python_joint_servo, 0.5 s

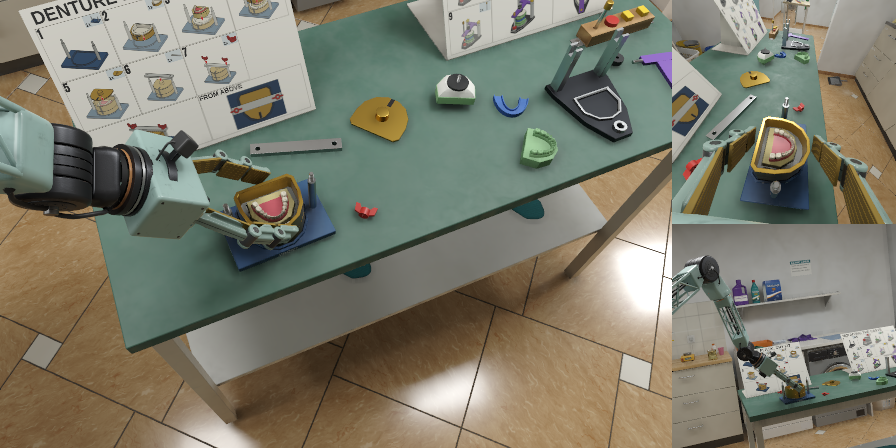R joints -42 55 102 64 -31 -28, 852 526 80, 71 1 -70, 1 -100 0, 108. Torso joints 227. Camera 756 63 832, 21 45 -87, 91 -41 1
arm.servo_j([-0.732, 0.967, 1.784, 1.115, -0.546, -0.496])
arm.gripper.move(0.108)
torso.move(0.227)

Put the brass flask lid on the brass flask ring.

arm.servo_j([-0.659, 0.875, 1.706, 1.179, -0.321, -0.839])
arm.gripper.move(0.068)
